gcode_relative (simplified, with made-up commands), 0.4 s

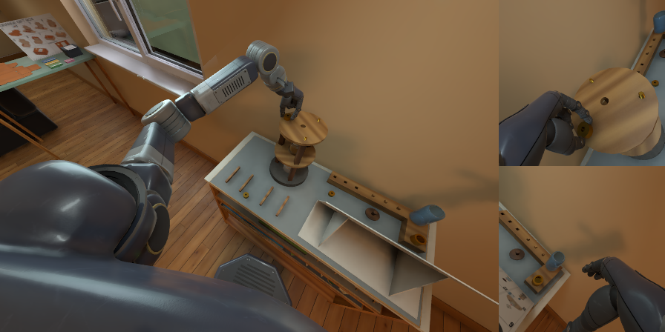R 392 -572 300, 0 0 -100, 100 0 0, 96, tips 15 -12 123, 21 106 124, 4 106 125, -13 107 122, -28 104 102. L 624 95 325, 0 0 -100, -74 68 0, 3, tips 1 -33 124, 29 -59 126, 7 -45 69, -10 -42 62, -21 -41 56. Base. Head 23 55. Camera 100 27 724, 53 23 -82, 39 -92 0

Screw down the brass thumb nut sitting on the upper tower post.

T2 G91 G1 X0.4 Y0.6 Z-0.7 A0.0 B0.0 C0.0 S14.9
T2 M100 (thumb) 8.9 9.1 0.3
T2 M100 (index) -8.3 -9.1 0.2
